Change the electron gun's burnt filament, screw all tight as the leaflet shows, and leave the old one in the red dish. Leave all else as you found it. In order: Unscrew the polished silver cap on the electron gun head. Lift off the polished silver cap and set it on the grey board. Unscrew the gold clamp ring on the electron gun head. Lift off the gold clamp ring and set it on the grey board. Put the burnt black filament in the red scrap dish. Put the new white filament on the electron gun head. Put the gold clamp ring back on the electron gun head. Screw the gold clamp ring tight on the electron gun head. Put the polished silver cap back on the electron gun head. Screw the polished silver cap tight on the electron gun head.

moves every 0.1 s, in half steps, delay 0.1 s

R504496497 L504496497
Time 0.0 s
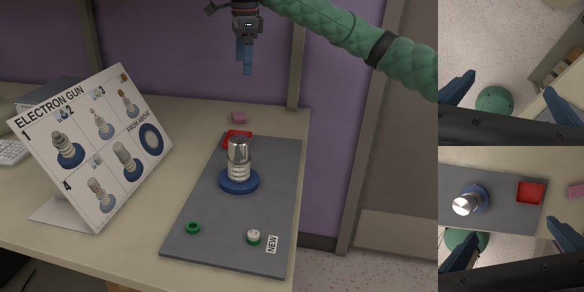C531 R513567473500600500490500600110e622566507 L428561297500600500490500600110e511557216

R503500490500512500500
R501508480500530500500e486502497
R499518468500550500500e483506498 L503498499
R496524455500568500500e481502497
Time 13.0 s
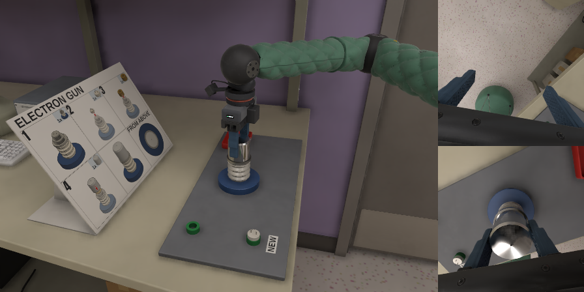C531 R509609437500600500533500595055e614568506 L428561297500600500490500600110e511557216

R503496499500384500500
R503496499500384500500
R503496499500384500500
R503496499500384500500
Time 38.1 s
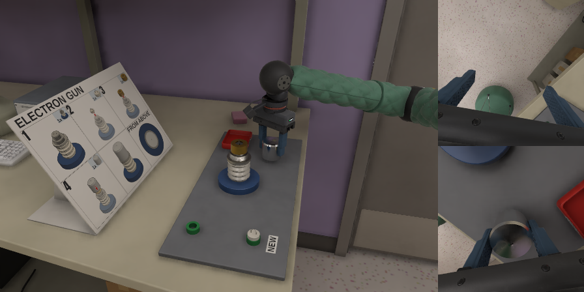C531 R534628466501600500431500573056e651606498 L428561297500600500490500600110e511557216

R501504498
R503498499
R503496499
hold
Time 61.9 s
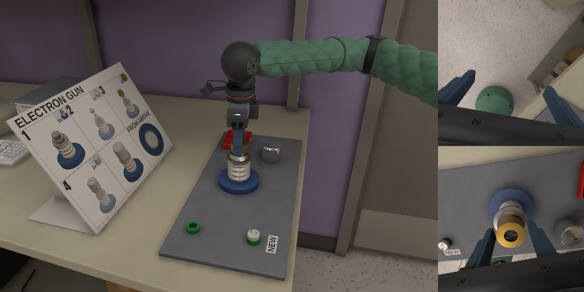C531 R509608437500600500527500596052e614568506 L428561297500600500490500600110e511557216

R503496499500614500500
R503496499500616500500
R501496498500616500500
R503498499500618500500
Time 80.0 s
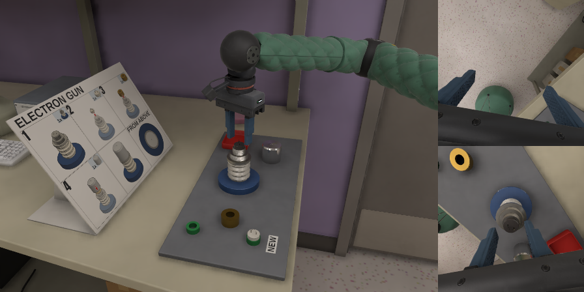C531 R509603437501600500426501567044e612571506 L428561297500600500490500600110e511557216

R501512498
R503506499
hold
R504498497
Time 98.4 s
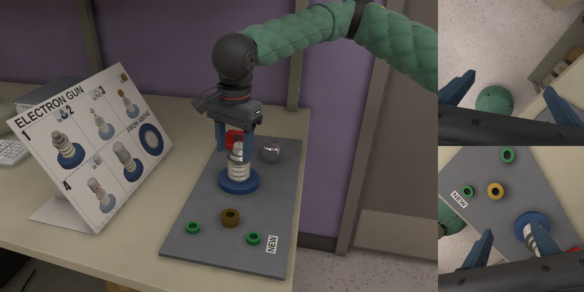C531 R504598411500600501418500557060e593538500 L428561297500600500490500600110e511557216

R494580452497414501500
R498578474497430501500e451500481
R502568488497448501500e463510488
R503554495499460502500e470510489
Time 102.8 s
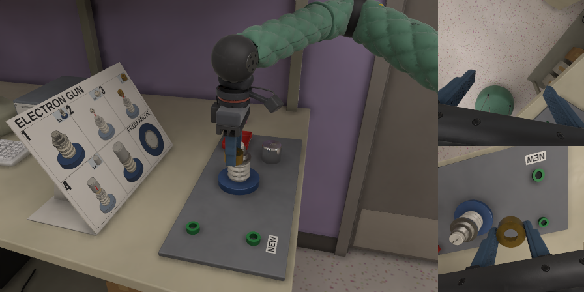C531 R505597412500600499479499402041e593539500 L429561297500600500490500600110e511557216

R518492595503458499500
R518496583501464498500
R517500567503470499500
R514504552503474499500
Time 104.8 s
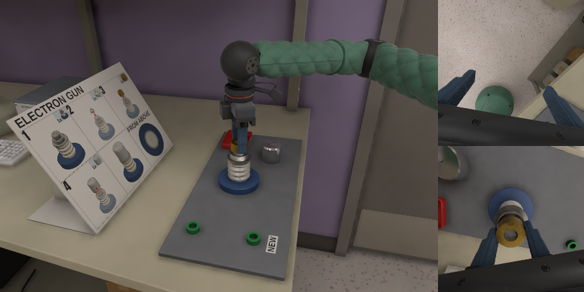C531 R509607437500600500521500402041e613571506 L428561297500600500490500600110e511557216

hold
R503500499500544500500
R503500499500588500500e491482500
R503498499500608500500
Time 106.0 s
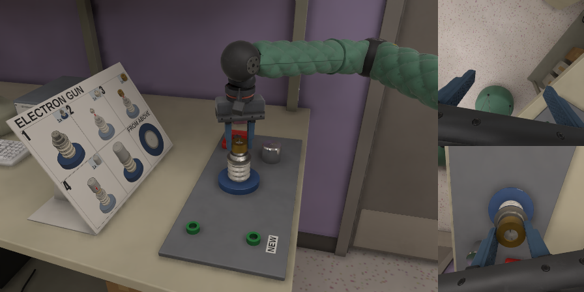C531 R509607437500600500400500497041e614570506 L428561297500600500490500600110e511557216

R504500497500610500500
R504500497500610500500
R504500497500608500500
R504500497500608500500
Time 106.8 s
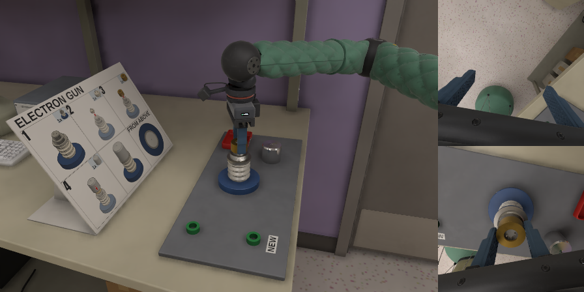C531 R509607437500600500497500600041e614570506 L428561297500600500490500600110e511557216

R504498497500606500500
R504498497500608500500
R504500497500610500500
R504500497500608500500
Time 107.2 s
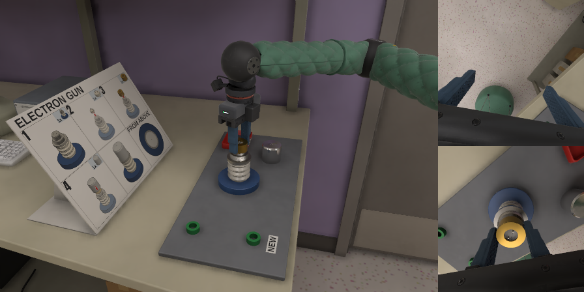C531 R509607437500600500568500574041e614571506 L428561297500600500490500600110e511557216

R504500497500610500500e493480501
R504500497500608500500
R504500497500600500500
R504498497500564500500
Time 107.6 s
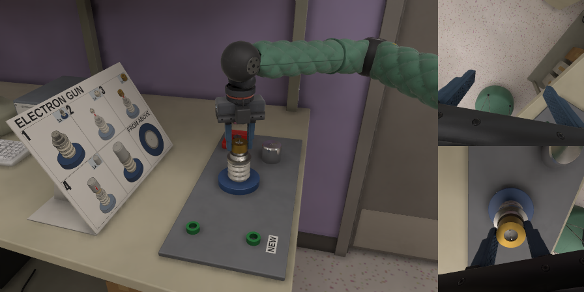C531 R509607437500600500600500505041e614570506 L428561297500600500490500600110e511557216

R504498497500526500500
hold
hold
R504500497500500500515
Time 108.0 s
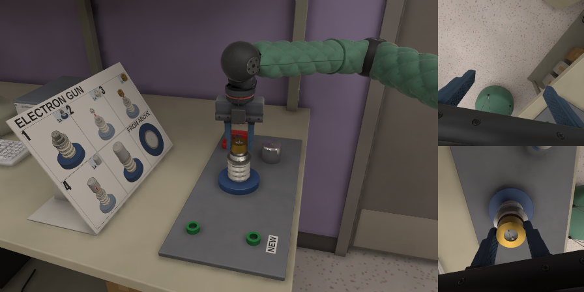C531 R509608437500600500599500485041e613570506 L428561297500600500490500600110e511557216

R504500497500500500511
hold
hold
R503496499500492500500
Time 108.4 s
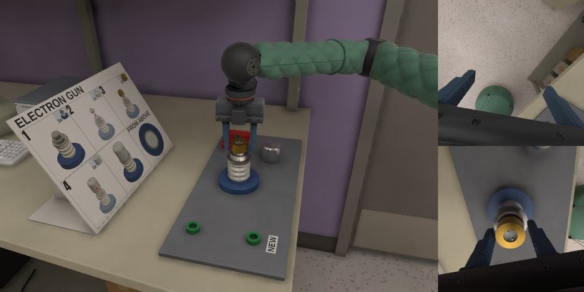C531 R509608437500600500599500485052e614570506 L428561297500600500490500600110e511557216

R503496499500456500500
R503496499500416500500
R501494498500398500500
R501496498500392500500
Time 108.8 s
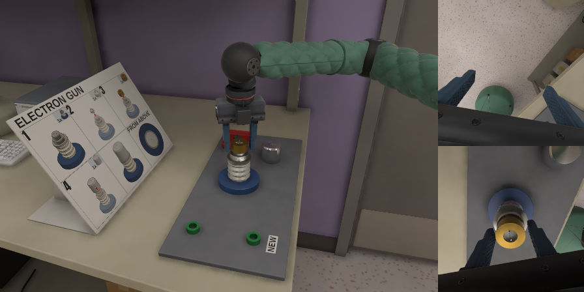C531 R509608437500600500597500524052e614571506 L428561297500600500490500600110e511557216

R503496499500390500500
R503496499500390500500
R503496499500392500500e491484500
R503496499500394500500
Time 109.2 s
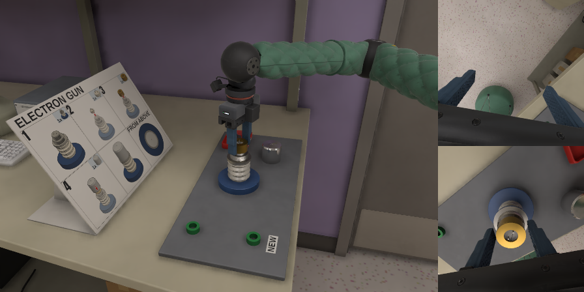C531 R509608437500600500552500586052e613571506 L428561297500600500490500600110e511557216

R504496497500392500500
R503496499500394500500
R503496499500390500500e491482500
R501496498500394500500
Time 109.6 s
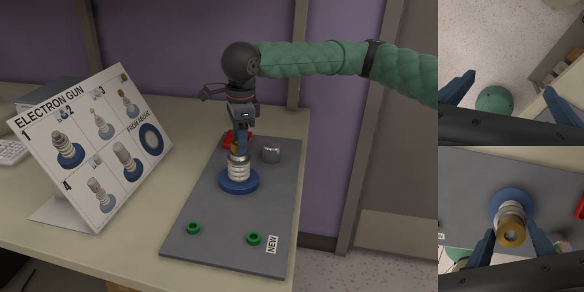C531 R509608437500600500476500597052e614571506 L428561297500600500490500600110e511557216

R502496496500394500500
R503496499500394500500
R503496499500394500500
R503496499500390500500
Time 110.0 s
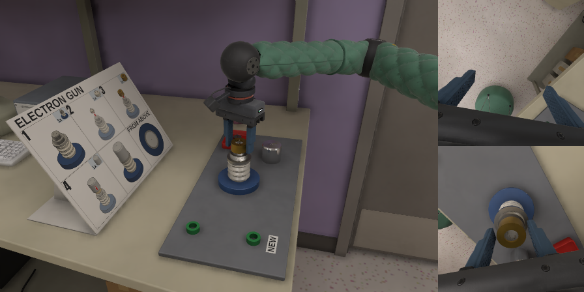C531 R509608437501600500415501553052e613571506 L428561297500600500490500600110e511557216

R503496499499392502500
R503496499499392502500e495482502
R503496499500394500500
R504496497502384501500
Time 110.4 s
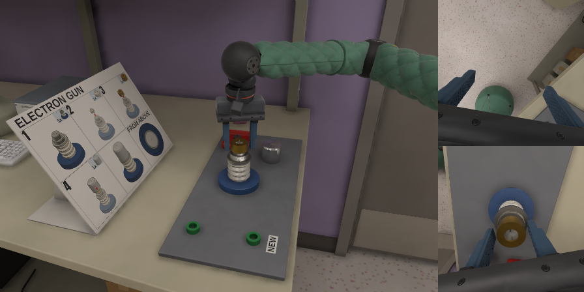C531 R509608437500600500402500482052e614571506 L428561297500600500490500600110e511557216

R502494496502386501500
R503496499500390500500
R503496499500392500500
R503496499500392500500
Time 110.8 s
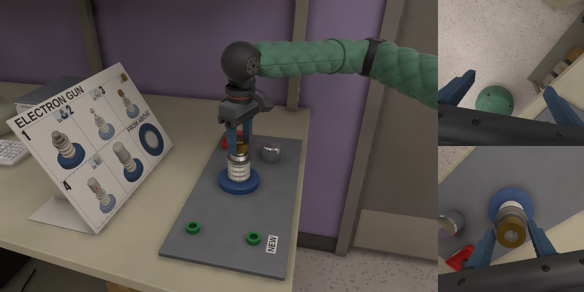C531 R509608437500600500446500416052e614570506 L428561297500600500490500600110e511557216

R503496499500390500500
R501496498500398500500
R502498496500436500500
hold
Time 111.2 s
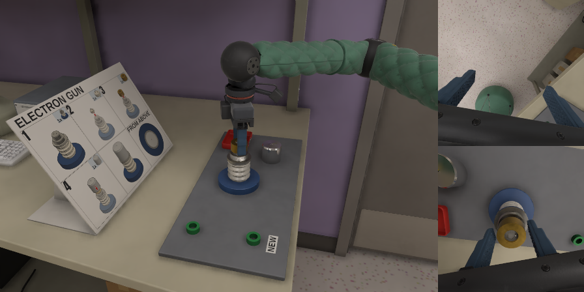C531 R509608437501600500516500401052e613571506 L428561297500600500490500600110e511557216

R503496499
R503496499499500502460
R503496499499500502460
R503496499500500500460
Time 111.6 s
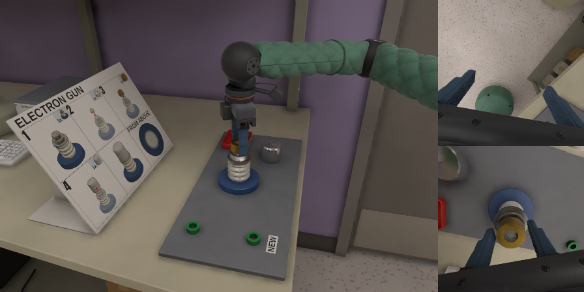C531 R509608437500600500521500402051e614571506 L428561297500600500490500600110e511557216

R503496499500500500460
R503496499500508500490
R503496499500544500490
R503496499500582500490
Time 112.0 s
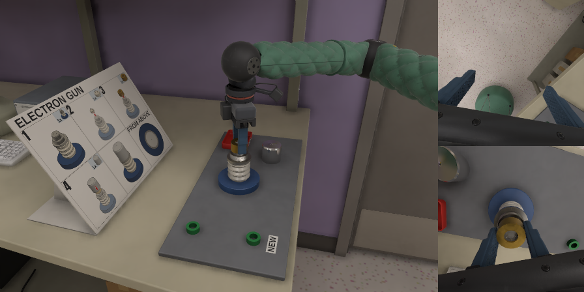C531 R509608437500600500515500401040e614571506 L428561297500600500490500600110e511557216

R503496499500602500500e491478500
R503496499500610500500
R503496499500610500500
R503496499500608500500
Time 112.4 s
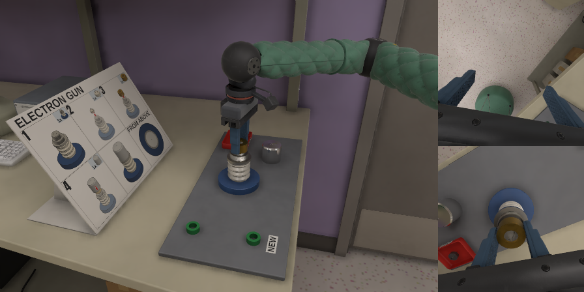C531 R509608437500600500446500416040e614570506 L428561297500600500490500600110e511557216

R503496499500608500500
R503496499500608500500
R503496499500608500500
R503496499500610500500
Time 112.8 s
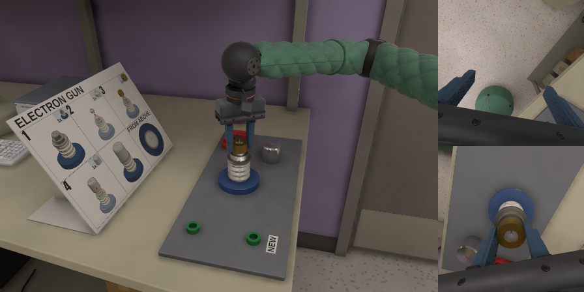C531 R509608437500600500405500468040e614571506 L428561297500600500490500600110e511557216

R504496500500608500500
R504496500500608500500
R504496500500608500500
R504496500500608500500e493482501
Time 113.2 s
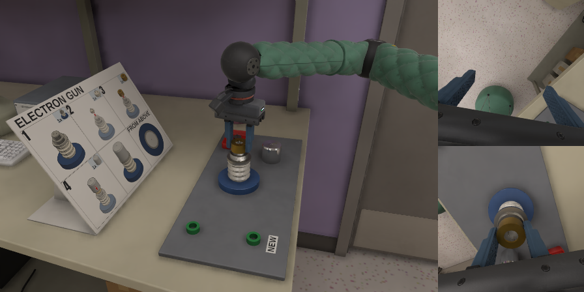C531 R509608437500600500415500553040e613571506 L428561297500600500490500600110e511557216

R504496500500610500500
R504496500500608500500
R504496500500606500500
R505496498500608500500
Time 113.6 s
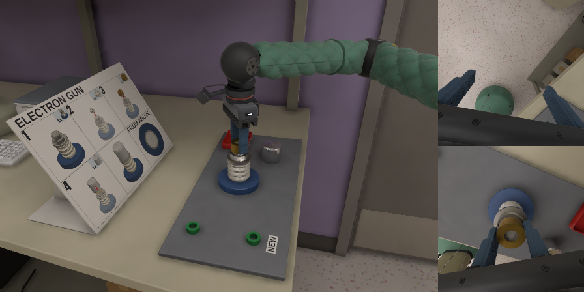C531 R509608437500600500478500597040e614571506 L428561297500600500490500600110e511557216

R505496498500608500500
R505496498500610500500
R505496498500610500500e493482501
R505496498500608500500
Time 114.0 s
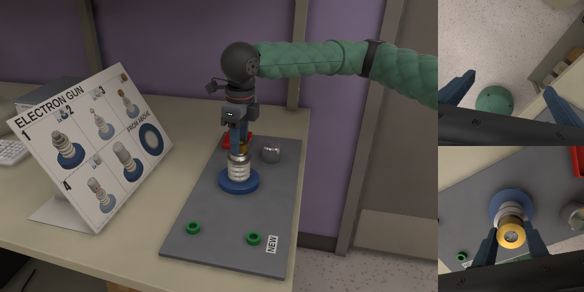C531 R509608437500600500552500585040e613571506 L428561297500600500490500600110e511557216

R505496498500608500500
R505496498500608500500
R505496498500610500500
R504496497500600500500
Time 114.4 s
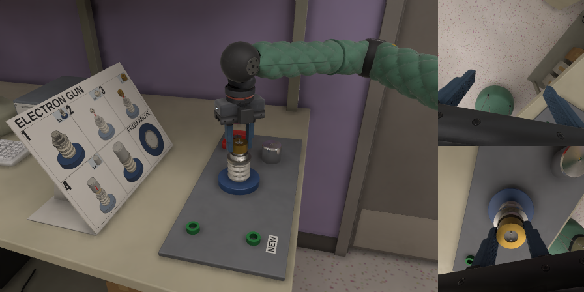C531 R509608437500600500597500523040e614571506 L428561297500600500490500600110e511557216

R504496497500564500500
hold
R504496497500504500500
hold
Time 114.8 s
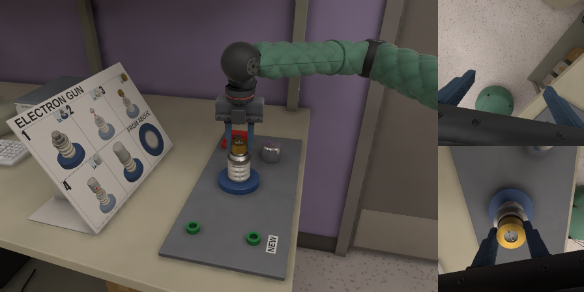C531 R509608437500600500599500485040e614571506 L428561297500600500490500600110e511557216

R504496497500500500514
R504496497500500500512
hold
hold
R503496499500492500500
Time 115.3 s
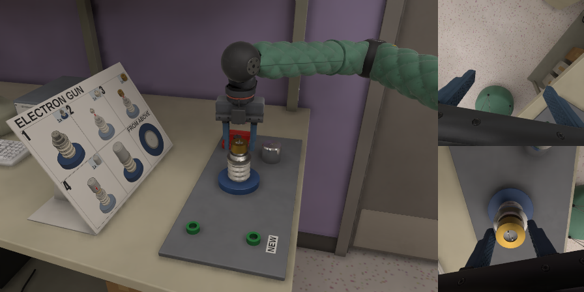C531 R509608437500600500599500485052e614571506 L428561297500600500490500600110e511557216

R503496499500456500500
R503496499500418500500
R501496498500398500500e492478503
R501496498500390500500
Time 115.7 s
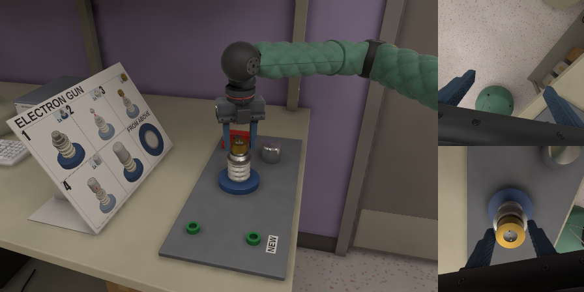C531 R509608437500600500597500523052e614571506 L428561297500600500490500600110e511557216

R504498497500390500500
R503494499500392500500
R503496499500392500500
R501496498500392500500
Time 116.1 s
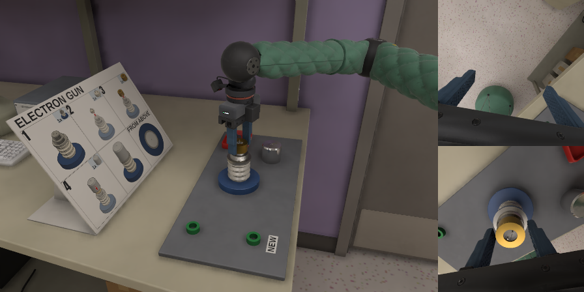C531 R509608437501600500552500585052e614570506 L428561297500600500490500600110e511557216

R502496496500390500500
R504496497500392500500
R503496499500394500500
R503496499499392502500
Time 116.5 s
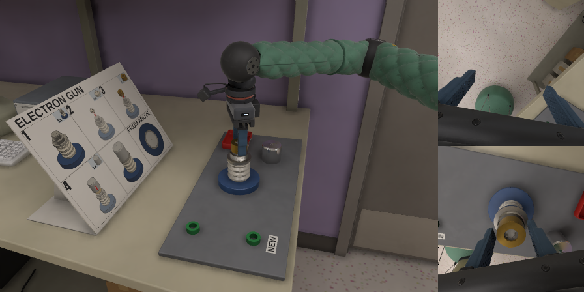C531 R509608437501600500477500597052e613571506 L428561297500600500490500600110e511557216

R503496499499392502500e494486499
R503498499500392500500
R503498499502390501500
R502496496502392501500
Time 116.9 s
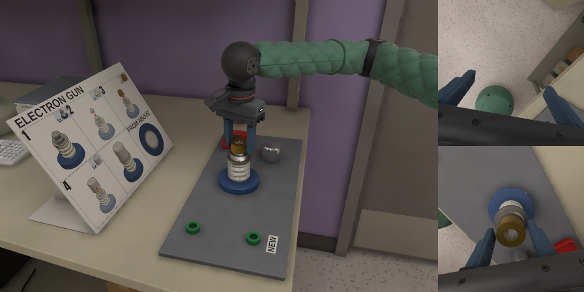C531 R509608437500600500415500552052e614571506 L428561297500600500490500600110e511557216

R501496498500394500500
R503496499500394500500
R503496499500394500500
R504496497500390500500e493482501
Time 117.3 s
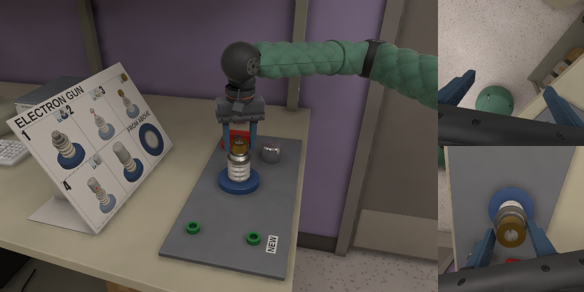C531 R509608437500600500402500478052e614571506 L428561297500600500490500600110e511557216

R504496497500392500500
R503496499500394500500
R501496498500394500500
R501496498500392500500
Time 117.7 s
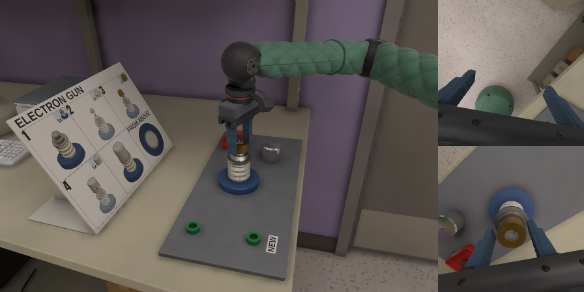C531 R509608437501600500446500416052e614571506 L428561297500600500490500600110e511557216

R503496499499390502500
R503496499499400502500
R503498499500438500500e493482501
R504496497500476500500
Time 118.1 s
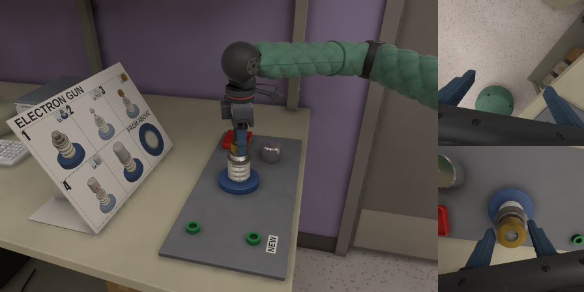C531 R509608437500600500516500401052e614572506 L428561297500600500490500600110e511557216

hold
R503496499500500500460
R501496498500500500460
R501496498500500500460
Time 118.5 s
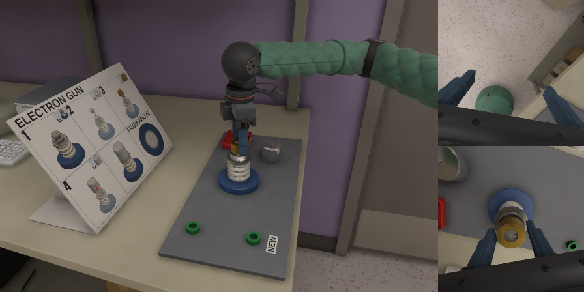C531 R509608437500600500521500402041e614571506 L428561297500600500490500600110e511557216

R503496499500500500490
R503496499500508500490
R503496499500544500490
R503496499500582500500
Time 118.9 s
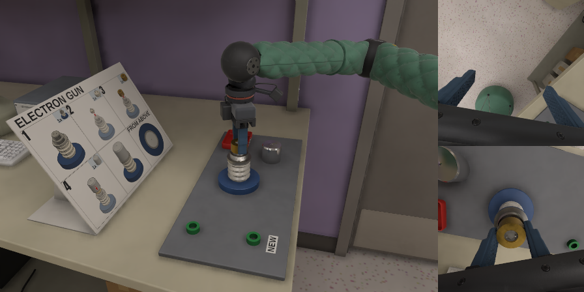C531 R509608437500600500516500401041e614571506 L428561297500600500490500600110e511557216

R501496498502602501500
R503496499500606500500
R503496499500608500500e493482501
R503496499500608500500
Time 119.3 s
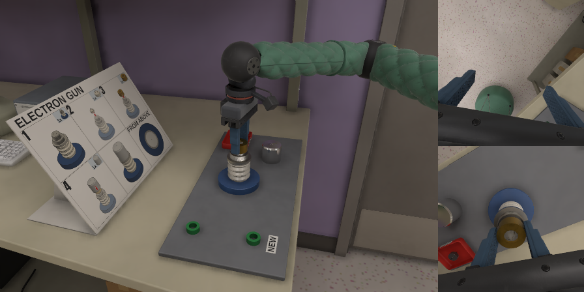C531 R509608437500600500446500416041e614572506 L428561297500600500490500600110e511557216

R503496499500610500500
R503496499500608500500
R503496499500608500500
R503496499500608500500
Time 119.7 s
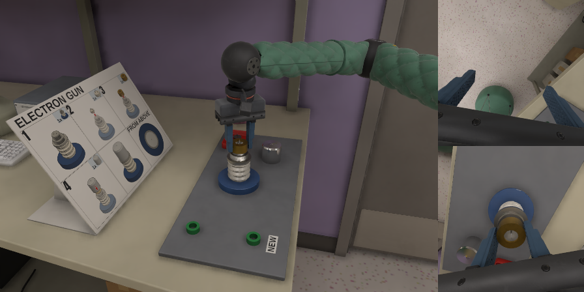C531 R509608437500600500405500469041e614571506 L428561297500600500490500600110e511557216

R503496499500608500500
R504496500500606500500
R504496500500608500500e493480501
R504496500500608500500
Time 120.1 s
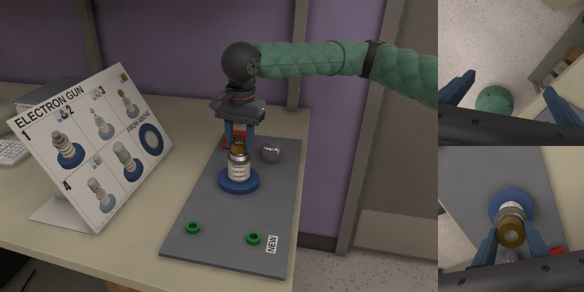C531 R509608437500600500416500554041e614572506 L428561297500600500490500600110e511557216

R504496500501608498500
R504496500501606498500
R504496500500608500500
R504496500500608500500
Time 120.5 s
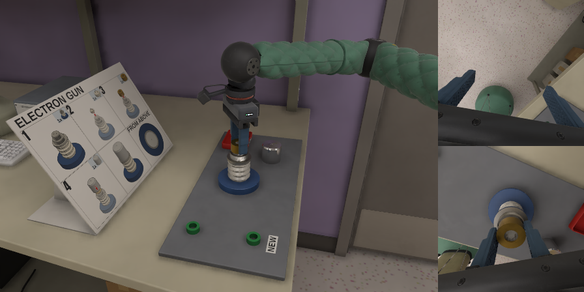C531 R509608437500600500478500597041e614571506 L428561297500600500490500600110e511557216

R505496498500608500500
R505496498498608499500
R505496498498608499500
R505496498498608499500e493482501
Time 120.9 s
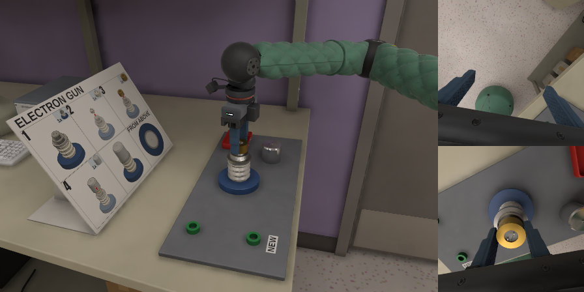C531 R509608437500600500553500585041e614571506 L428561297500600500490500600110e511557216

R505496498500608500500
R505496498500610500500
R504496497500608500500
R504496497500602500500
